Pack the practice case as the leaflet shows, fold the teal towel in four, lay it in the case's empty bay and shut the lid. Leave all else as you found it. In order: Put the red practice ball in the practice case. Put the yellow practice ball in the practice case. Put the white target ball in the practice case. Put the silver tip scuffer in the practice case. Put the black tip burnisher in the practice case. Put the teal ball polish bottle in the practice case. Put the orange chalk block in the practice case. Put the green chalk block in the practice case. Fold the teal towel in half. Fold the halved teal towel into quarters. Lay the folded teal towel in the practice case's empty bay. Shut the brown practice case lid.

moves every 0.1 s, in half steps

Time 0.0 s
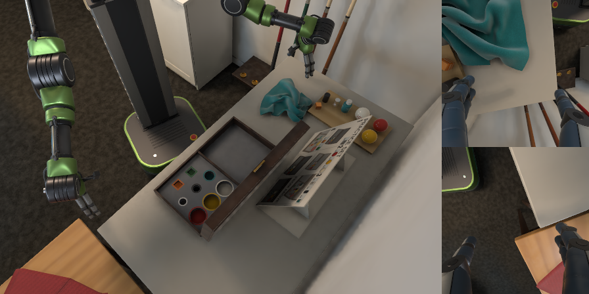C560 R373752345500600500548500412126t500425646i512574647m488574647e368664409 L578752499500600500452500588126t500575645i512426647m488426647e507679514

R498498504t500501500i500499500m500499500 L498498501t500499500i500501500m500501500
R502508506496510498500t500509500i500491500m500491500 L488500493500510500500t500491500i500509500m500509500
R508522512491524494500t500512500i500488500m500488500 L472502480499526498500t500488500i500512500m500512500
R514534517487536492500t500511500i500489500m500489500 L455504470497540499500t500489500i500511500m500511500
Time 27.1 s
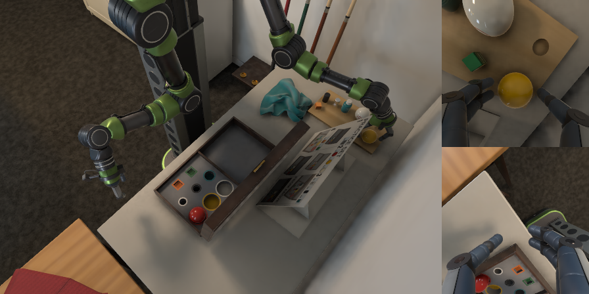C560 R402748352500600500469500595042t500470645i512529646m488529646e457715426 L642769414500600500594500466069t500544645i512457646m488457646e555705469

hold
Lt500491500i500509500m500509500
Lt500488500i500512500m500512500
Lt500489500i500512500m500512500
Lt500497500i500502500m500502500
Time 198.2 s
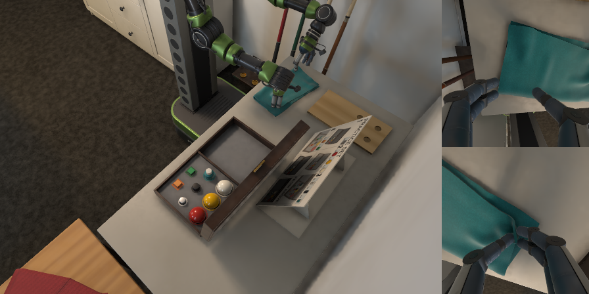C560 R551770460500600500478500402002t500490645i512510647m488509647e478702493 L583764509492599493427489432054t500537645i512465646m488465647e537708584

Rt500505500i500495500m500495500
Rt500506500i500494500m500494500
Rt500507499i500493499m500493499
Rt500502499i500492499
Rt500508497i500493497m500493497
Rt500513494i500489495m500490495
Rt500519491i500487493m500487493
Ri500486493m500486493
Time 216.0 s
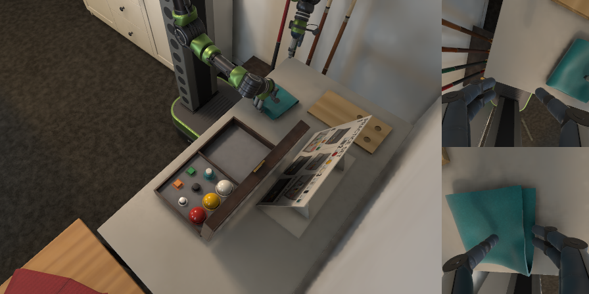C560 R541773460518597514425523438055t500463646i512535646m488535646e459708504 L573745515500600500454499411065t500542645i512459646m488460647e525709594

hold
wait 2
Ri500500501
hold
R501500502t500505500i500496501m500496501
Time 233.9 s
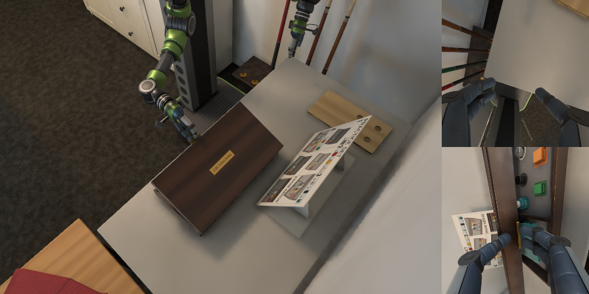C560 R464744400560558444458582540016t500484646i512516647m488516647e450709518 L572745516500600500454499411065t500542645i512459646m488460647e525709594

R474598524477500477500t500498500
R482584516480500481500t500499500m500499499
R487572512485500483500i500499499
R490562509488500487500
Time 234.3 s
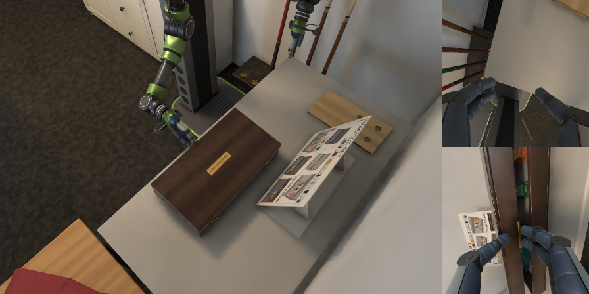C560 R461759403566543438469590529018t500483646i512517647m488517647e448709512 L572745515500600500454499411065t500542645i512459646m488460647e525709594

R493550506491500490500m500498499
R497542505492500492500i500498499
R499538504492500492500
R499530502494500493500
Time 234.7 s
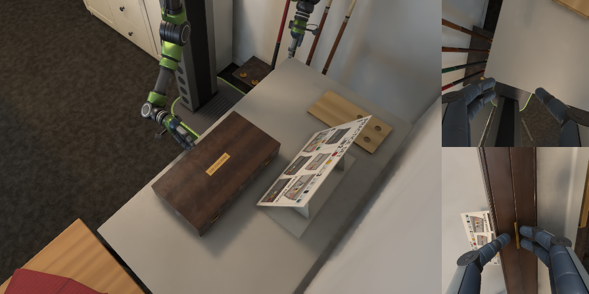C560 R460766404568535436474594524016t500483646i512516646m488515646e445709505 L572745515500600500454499411065t500542645i512459646m488460647e525709594

R499518502i500500501m500500501
hold
hold
hold
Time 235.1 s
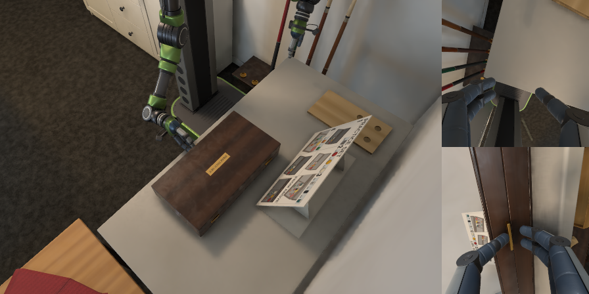C560 R460769404569533436476594523018t500481646i512516647m488516647e443708502 L572745516500600500454499411065t500542645i512459646m488460647e525709594

Rt500502500
R497500505t500498500i500504500m500504500
R484498517t500488499i500513500m500513500
R469496531t500477499i500520500m500521500
R458488541t500479499i500518500m500519500
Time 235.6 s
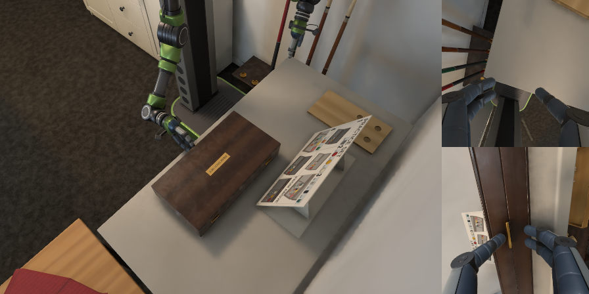C560 R458769406569534436476594523039t500471646i512526647m488526647e443709503 L572745515500600500454500411065t500542645i512459646m488460647e525709594

R453480546501500502500t500489500
R455458546510500512500t500498500
R456434543521498521500
R459412540527500530500
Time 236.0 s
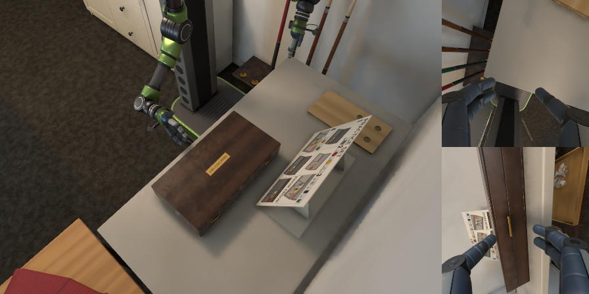C560 R451764413567540438471592527061t500460645i512537647m488538647e447709512 L572745515500600500454500411065t500542645i512459646m488460647e525709594

R462402536530502533500
R466404533528502532500
R470416527524502526500
R478444519
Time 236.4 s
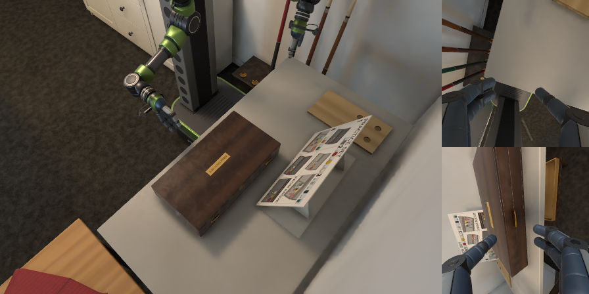C560 R445750418558560445456580541061t500460645i512537647m488538647e455709522 L572745516500600500454500411065t500542645i512459646m488460647e525709594

R488470510508500508500
hold
hold
hold
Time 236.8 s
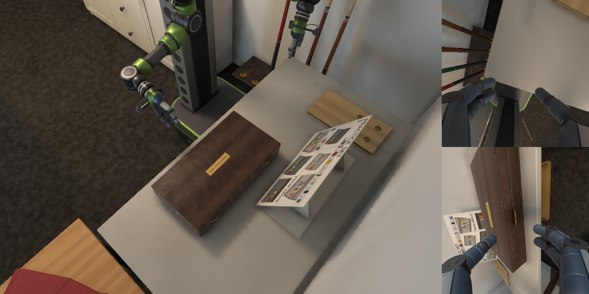C560 R443746419556565448453576544061t500460645i512537647m488538647e456709523 L572745515500600500454500411065t500542645i512459646m488460647e525709594

hold
hold
hold
R500500500
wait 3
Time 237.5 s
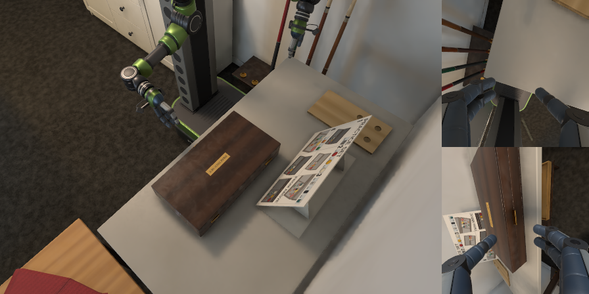C560 R444746419556564448453577544061t500460645i512537647m488538647e456709523 L572745515500600500454500411065t500542645i512459646m488460647e525709594

hold
hold
hold
hold
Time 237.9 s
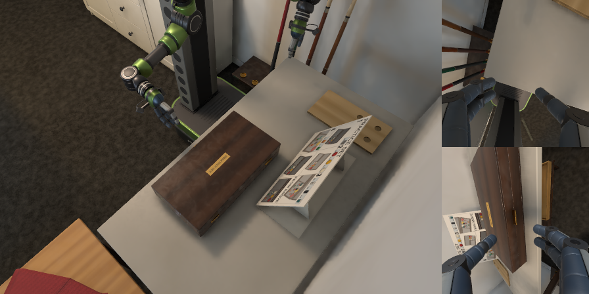C560 R444746419556564448453577544061t500460645i512537647m488538647e456709523 L572745515500600500454500411065t500542645i512459646m488460647e525709594

hold
hold
hold
hold
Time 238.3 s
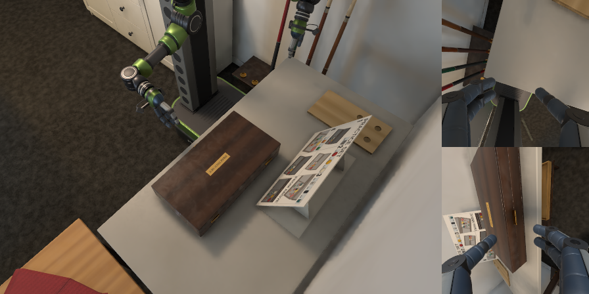C560 R444746419556564448453577544061t500460645i512537647m488538647e456709523 L572745515500600500454500411065t500542645i512459646m488460647e525709594

done
